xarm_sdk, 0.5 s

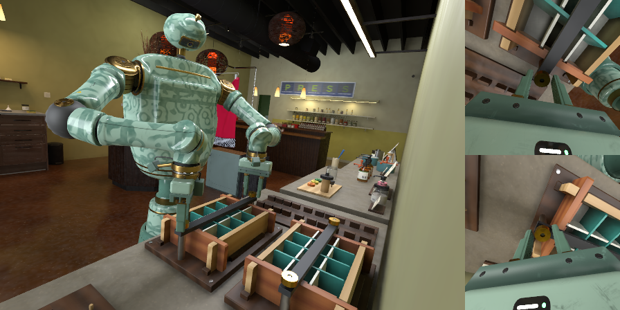R 464 -242 959, 0 0 -100, -71 70 0, 38. L 413 88 959, 0 0 -100, -90 -43 0, 38. Base. Camera 929 -568 1245, -68 71 -18, 70 70 10
right.set_servo_cartesian([464.1, -242.3, 958.6, 179.9, -0.1, -134.4])
right.set_gripper_position(295)
left.set_servo_cartesian([413.3, 87.5, 958.5, -180.0, -0.1, -64.3])
left.set_gripper_position(292)
base.move(0.0, 0.0, 0.0)

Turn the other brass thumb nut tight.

right.set_servo_cartesian([464.8, -242.6, 958.8, 180.1, 0.2, -69.4])
left.set_servo_cartesian([413.5, 88.2, 958.5, -180.0, 0.0, 0.7])
